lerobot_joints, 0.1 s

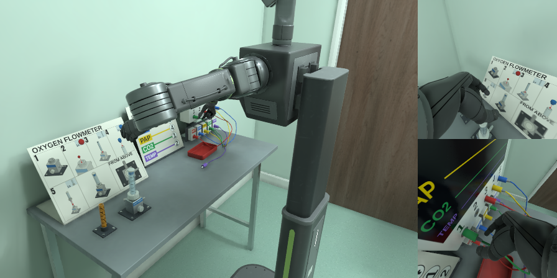R joints 37 38 -43 84 27 -76 130, 607 -283 168, 45 41 -80, 10 -91 -41, 15, tips 13 20 105, 13 58 105, 6 37 62, -8 34 55, -18 33 50. L joints 69 87 -95 142 14 -75 152, 433 330 311, 58 -27 -77, -42 -91 0, 21, tips 13 -16 104, 13 -63 106, 5 -36 62, -8 -34 55, -18 -33 50. Torso joints 885. Base. Camera -386 964 736, 55 -73 -40, -80 -61 1
{"right_j1.pos": 36.7, "right_j2.pos": 38.0, "right_j3.pos": -43.3, "right_j4.pos": 83.8, "right_j5.pos": 26.6, "right_j6.pos": -76.1, "right_j7.pos": 130.0, "right_grip.pos": 18, "right_thumb_x.pos": 13.2, "right_thumb_y.pos": 20.0, "right_thumb_z.pos": 104.6, "right_index_x.pos": 12.8, "right_index_y.pos": 58.3, "right_index_z.pos": 105.4, "right_middle_x.pos": 5.6, "right_middle_y.pos": 36.5, "right_middle_z.pos": 62.0, "right_ring_x.pos": -8.1, "right_ring_y.pos": 33.6, "right_ring_z.pos": 55.1, "right_little_x.pos": -17.8, "right_little_y.pos": 32.9, "right_little_z.pos": 49.9, "left_j1.pos": 68.7, "left_j2.pos": 87.0, "left_j3.pos": -95.4, "left_j4.pos": 142.0, "left_j5.pos": 13.7, "left_j6.pos": -75.1, "left_j7.pos": 152.2, "left_grip.pos": 26, "left_thumb_x.pos": 12.7, "left_thumb_y.pos": -15.7, "left_thumb_z.pos": 104.2, "left_index_x.pos": 12.9, "left_index_y.pos": -62.8, "left_index_z.pos": 105.6, "left_middle_x.pos": 4.8, "left_middle_y.pos": -36.2, "left_middle_z.pos": 62.2, "left_ring_x.pos": -8.1, "left_ring_y.pos": -33.9, "left_ring_z.pos": 55.5, "left_little_x.pos": -18.0, "left_little_y.pos": -32.7, "left_little_z.pos": 49.9, "t1.pos": 885.5, "forward.pos": 0.0, "left.pos": 0.0, "turn_left.pos": 0.0}

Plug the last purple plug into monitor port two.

{"right_j1.pos": 34.0, "right_j2.pos": 45.1, "right_j3.pos": -43.2, "right_j4.pos": 93.0, "right_j5.pos": 30.2, "right_j6.pos": -72.0, "right_j7.pos": 123.5, "right_grip.pos": 18, "right_thumb_x.pos": 12.4, "right_thumb_y.pos": 20.6, "right_thumb_z.pos": 104.6, "right_index_x.pos": 12.8, "right_index_y.pos": 58.0, "right_index_z.pos": 105.4, "right_middle_x.pos": 5.6, "right_middle_y.pos": 36.4, "right_middle_z.pos": 61.6, "right_ring_x.pos": -8.1, "right_ring_y.pos": 33.6, "right_ring_z.pos": 55.2, "right_little_x.pos": -17.4, "right_little_y.pos": 33.3, "right_little_z.pos": 49.3, "left_j1.pos": 68.8, "left_j2.pos": 87.1, "left_j3.pos": -95.4, "left_j4.pos": 142.2, "left_j5.pos": 13.7, "left_j6.pos": -75.2, "left_j7.pos": 152.2, "left_grip.pos": 26, "left_thumb_x.pos": 12.8, "left_thumb_y.pos": -15.9, "left_thumb_z.pos": 104.2, "left_index_x.pos": 12.7, "left_index_y.pos": -62.9, "left_index_z.pos": 104.8, "left_middle_x.pos": 4.8, "left_middle_y.pos": -36.7, "left_middle_z.pos": 61.8, "left_ring_x.pos": -8.1, "left_ring_y.pos": -34.2, "left_ring_z.pos": 55.4, "left_little_x.pos": -17.8, "left_little_y.pos": -32.7, "left_little_z.pos": 49.6, "t1.pos": 885.1, "forward.pos": 0.2, "left.pos": 0.0, "turn_left.pos": 0.0}
